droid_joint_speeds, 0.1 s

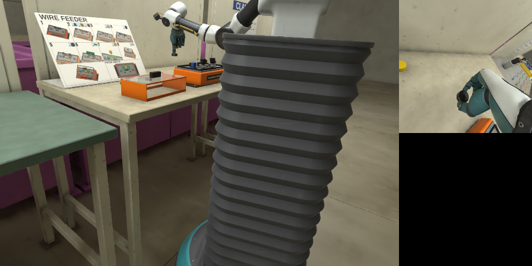R joints 35 24 70 -12 -86 57, 541 -513 969, 1 0 -100, 36 -93 1, 16, tips 15 24 124, 15 65 126, 7 45 63, -10 42 56, -22 42 51. Torso joints 417. Base. Camera -1 787 1089, 25 -89 -38, -95 -30 6

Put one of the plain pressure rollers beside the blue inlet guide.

[-0.11, 0.18, 0.31, -0.02, -0.48, 0.49, 0.99, -0.008, 0.005, -0.010, 0.000, 0.000, 0.000, 0.000, 0.000, 0.000, 0.000, 0.000, 0.000, 0.000, 0.000, 0.000, 0.000, 0.000, 0.000, 0.00]
